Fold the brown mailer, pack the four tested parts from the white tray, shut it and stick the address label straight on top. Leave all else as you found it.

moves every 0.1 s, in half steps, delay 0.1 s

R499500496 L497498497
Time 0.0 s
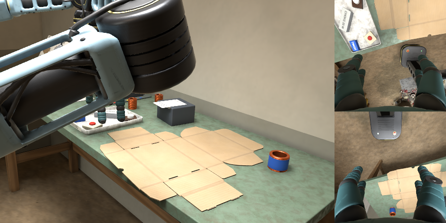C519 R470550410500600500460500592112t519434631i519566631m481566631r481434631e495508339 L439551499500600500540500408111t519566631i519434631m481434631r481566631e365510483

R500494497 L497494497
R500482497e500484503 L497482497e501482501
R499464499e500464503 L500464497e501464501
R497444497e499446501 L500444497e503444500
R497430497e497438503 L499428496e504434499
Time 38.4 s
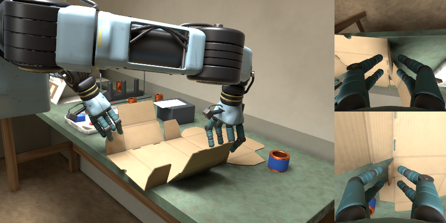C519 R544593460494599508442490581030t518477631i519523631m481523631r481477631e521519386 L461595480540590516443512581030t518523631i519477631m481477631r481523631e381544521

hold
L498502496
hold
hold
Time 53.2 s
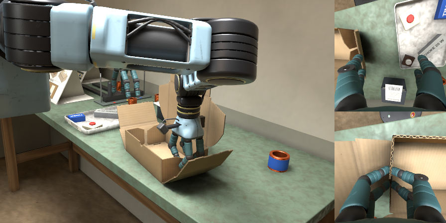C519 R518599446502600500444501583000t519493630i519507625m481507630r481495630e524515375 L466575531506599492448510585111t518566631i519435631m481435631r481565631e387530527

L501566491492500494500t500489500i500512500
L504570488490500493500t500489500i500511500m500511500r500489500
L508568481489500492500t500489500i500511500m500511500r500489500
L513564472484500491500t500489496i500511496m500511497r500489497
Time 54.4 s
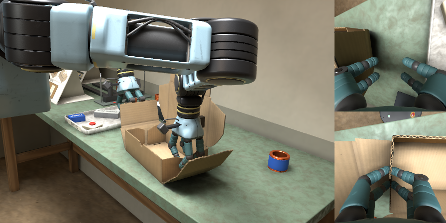C519 R518599446502600500444501583000t519493630i519507625m481507630r481495630e524515375 L474592517520593468452537579039t519528616i519473617m481473617r481527617e387539524

L537494435476500485500t500495495i500508493m500509492r500491492
L537498435476500485500t500506500i500489500m500489499r500510500
L538504436476500485500t500509502i500486503m500487503r500513503
L537508438478500486500t500508503i500488504
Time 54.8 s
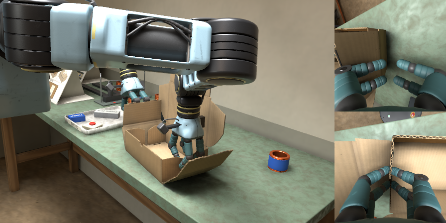C519 R518599446502600500444501583000t519493630i519507625m481507630r481495630e524515375 L480591508527586457455550574019t519520609i519484608m481485608r481515608e389542523

L537512438478500486500
L534514438482500487500
L530516445497500498500
L524518456516500509500
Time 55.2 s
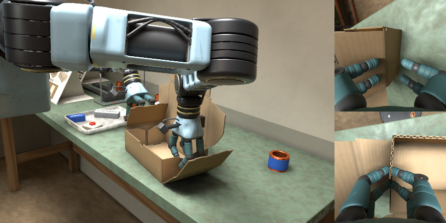C519 R518599446502600500444501583000t519493630i519507625m481507630r481495630e524515375 L486592498532579448459562567038t519527612i519473612m481473612r481527612e392546520

L522518462529500518500m500498501
L519518467538500522500i500498501
L514520473541500525500m500497502
L510522483543500526500i500497502m500497502
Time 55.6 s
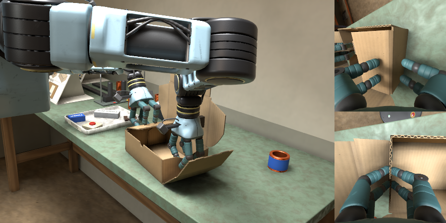C519 R518599446502600500444501583000t519493630i519507625m481507630r481494630e524515375 L489595493528585455456553572037t519528612i519474611m481474611r481527612e397547519

L504524491543500526500
L502526497543500526500
L501528498544498524500
L501532498544498524500
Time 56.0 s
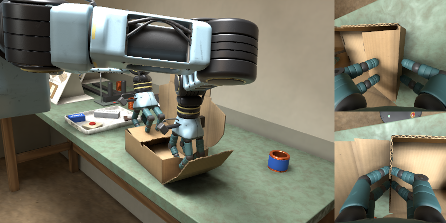C519 R518599446502600500444501583000t519493630i519507625m481507630r481495630e524515375 L490598491515595474450530581039t519528612i519472612m481472613r481527612e406546518

L500538500541500522500
L500542500533500519500
L497532500522500514500
L497520500
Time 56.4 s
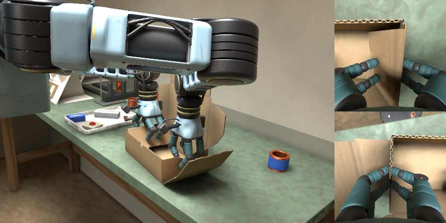C519 R518599446502600500444501583000t519493630i519507625m481507630r481495630e524515375 L490604491503600495448506585040t519528612i519472613m481471613r481527612e414545514

hold
Lm500500499
hold
Li500500499
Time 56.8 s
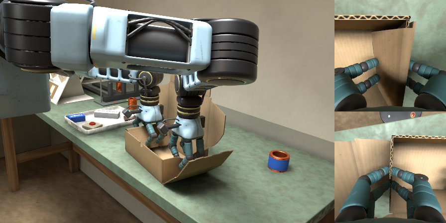C519 R518599446502600500444501583000t519493630i519507625m481507630r481495630e524515375 L490606491500600500447500585040t519528612i519472613m481472613r481527612e416545513

Lt500497497i500499500r500497497
L497506500i500499500
L496512502t500497498i500500501
L495518504t500499500i500501500m500501500r500499500
L495522504t500495498i500510496m500509496r500492497
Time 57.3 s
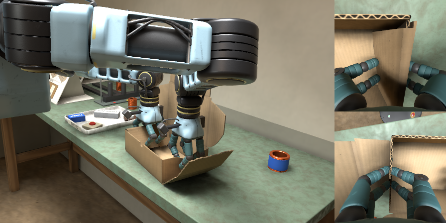C519 R518599446502600500444501583000t519493630i519507625m481507630r481495630e524515375 L490607492500600500448500585037t519525609i519472613m481472612r481525609e416546513

L497522505t500492496i500515493m500514493r500488494
L497518505t500495497i500510495m500510496r500492496
L497512505t500493497i500508494m500508495r500490496
L496508505t500493498r500491497
